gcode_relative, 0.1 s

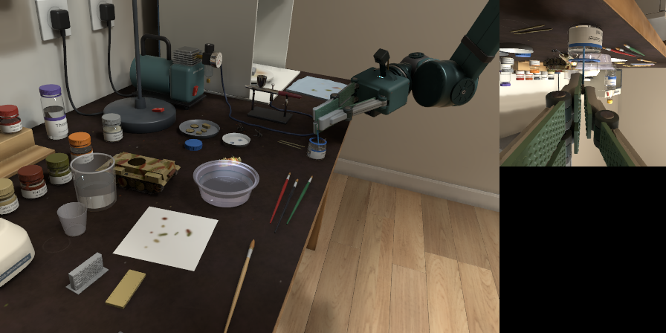R 223 -741 87, 95 17 -26, -18 98 0, 3. Camera 717 -120 389, -41 -77 -48, -90 42 8

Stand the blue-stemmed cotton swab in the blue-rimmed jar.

G91 G1 X0.0 Y0.0 Z0.0 A0.0 B0.0 C0.0 S23.2
